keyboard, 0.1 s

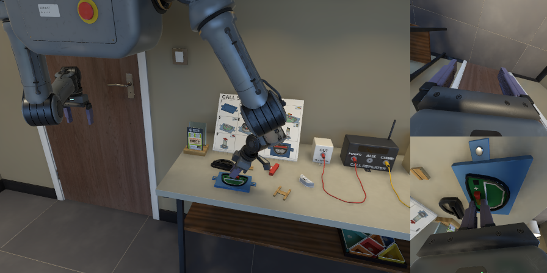R 127 622 949, -35 88 32, -24 25 -94, 13. L -567 459 1127, 0 100 0, -99 0 16, 94. Base. Camera 1416, 0 43 90, 100 -1 0

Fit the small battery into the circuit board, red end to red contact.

R> d6 r9 s2 e4 z27
